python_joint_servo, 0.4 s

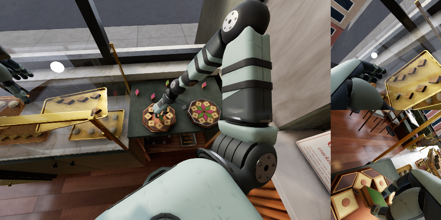R joints 132 26 1 120 -18 -17 -99, 397 -168 50, 2 -1 -100, 9 100 0, 7, tips 13 26 105, 13 54 105, 6 37 58, -8 35 51. L joints 163 30 54 105 66 -26 -19, 471 166 393, 0 0 -100, -100 0 0, 81, tips 13 10 103, 18 -89 104, 3 -89 105, -11 -90 102. Torso joints 838. Base. Head -30 58. Camera 114 -34 617, 46 -26 -85, -50 -87 0
right.servo_j([2.310, 0.456, 0.023, 2.088, -0.322, -0.296, -1.724])
right.gripper.move(0.007)
right.move_thumb(0.013, 0.026, 0.105)
right.move_index(0.013, 0.054, 0.105)
right.move_middle(0.006, 0.037, 0.058)
right.move_ring(-0.008, 0.035, 0.051)
left.servo_j([2.847, 0.517, 0.940, 1.831, 1.155, -0.447, -0.337])
left.gripper.move(0.081)
left.move_thumb(0.013, 0.010, 0.103)
left.move_index(0.018, -0.089, 0.104)
left.move_middle(0.003, -0.089, 0.105)
left.move_ring(-0.011, -0.090, 0.102)
torso.move(0.838)
base.move(0.000, 0.000, 0.000)
head.move(-0.522, 1.014)

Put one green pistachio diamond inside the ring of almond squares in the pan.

right.servo_j([2.308, 0.455, 0.023, 2.085, -0.324, -0.308, -1.730])
right.gripper.move(0.000)
right.move_thumb(0.013, 0.030, 0.104)
right.move_index(0.014, 0.050, 0.104)
left.servo_j([2.848, 0.518, 0.940, 1.832, 1.155, -0.447, -0.337])
